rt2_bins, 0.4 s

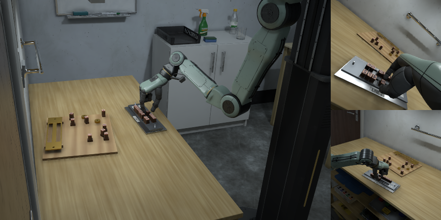R 442 -360 51, 9 1 -100, 99 6 9, 10, tips 20 36 149, 21 78 151, 8 53 78, -13 50 70. Base. Camera 795 1110 774, -26 -86 -43, -96 26 4

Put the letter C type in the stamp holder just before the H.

0 171 130 145 127 129 135 230 128 128 128 128 127 128 127 127 134 128 127 133 128 128 128
